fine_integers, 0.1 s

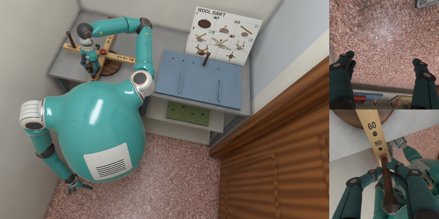R 306 -14 945, -21 13 -97, -69 -72 6, 6, tips 0 -11 144, 12 13 146, -12 12 146. L -166 299 233, -27 -2 -96, -18 -98 7, 126, tips 0 75 145, 12 -74 147, -12 -74 147. Base. Camera -404 -72 1873, 37 -24 -90, -33 -94 11
30643,-1366,94528,-28540,11568,3821,640,0,-1100,14393,1152,1278,14585,-1152,1220,14575,-16599,29911,23335,30579,-2896,-4113,12610,0,7512,14546,1152,-7403,14656,-1151,-7403,14656,0,0,0

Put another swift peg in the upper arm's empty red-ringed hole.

30655,-1358,94557,-28535,11565,3804,0,0,-102,13943,1152,279,14136,-1152,322,14225,-16599,29918,23334,30579,-2897,-4109,12610,0,7514,14545,1152,-7403,14656,-1151,-7403,14656,-2,-6,-2
